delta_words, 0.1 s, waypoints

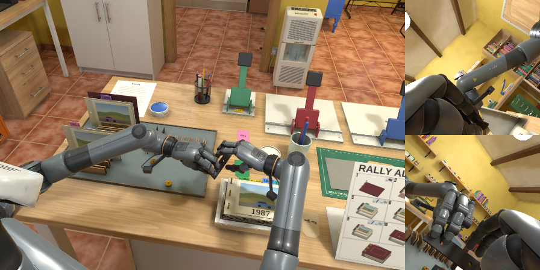R 88 694 680, -63 66 40, -58 -75 31, 36, tips 16 20 123, 26 73 125, 6 73 124, -13 40 66. L 48 694 633, 76 62 -17, -54 76 37, 0, tips 17 -41 123, 24 -54 125, 6 -54 124, -14 -43 57. Base. Camera 870, 2 65 76, 100 -3 0

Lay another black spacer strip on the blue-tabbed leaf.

R right 0 tipaway 0 close 10t500505500i500495500m500495500r500500499 L up 1t506470485i499517492m500514492r500500500 B500500500
